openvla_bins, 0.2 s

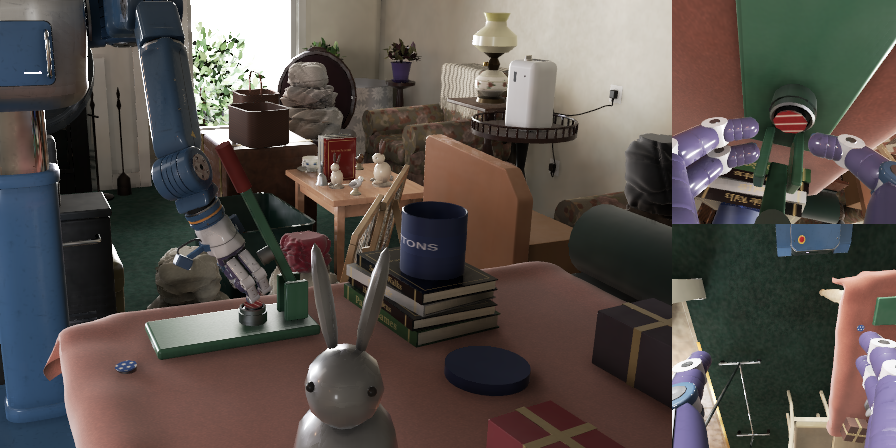R -672 -265 1063, -2 95 30, 92 -10 37, 126, tips 0 -75 146, 12 74 147, -12 74 147. L -139 117 1329, 42 83 37, -49 -14 86, 38, tips 0 28 130, 12 -28 131, -12 -27 131. Camera 572, 1 -96 -29

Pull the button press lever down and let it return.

128 128 128 128 128 128 255 128 128 128 128 128 128 128 128 128 113 116 108 123 127 141 81 128 128 128 128 128 128 128 128 128
